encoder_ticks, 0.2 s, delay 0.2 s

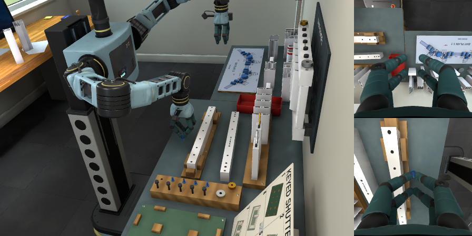R joints 103 42 -112 121 -89 74 76, 385 -125 105, 0 -1 -100, -100 -1 0, 1, tips 19 -8 131, 19 9 131, -19 5 130, -19 -6 130. L joints 140 67 -126 99 -71 98 118, 448 365 290, 0 0 -100, -1 100 0, 22, tips 19 19 131, 19 -19 131, -19 -19 131, -19 19 131. Torso joints 656. Base. Camera 724 -1054 834, -30 77 -56, 95 30 -10
3216,2529,775,3423,1038,2895,2915,1,19,-8,131,19,9,131,-19,5,130,-19,-6,130,3636,2808,618,3172,1240,3163,3390,22,19,19,131,19,-19,131,-19,-19,131,-19,19,131,656,0,0,2048

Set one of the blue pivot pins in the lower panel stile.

3163,2249,841,3204,1078,2902,2978,0,19,2,127,19,-6,124,-19,-6,124,-19,5,125,3636,2809,618,3172,1240,3163,3390,22,19,19,131,19,-19,131,-19,-19,131,-19,19,131,656,0,0,2048
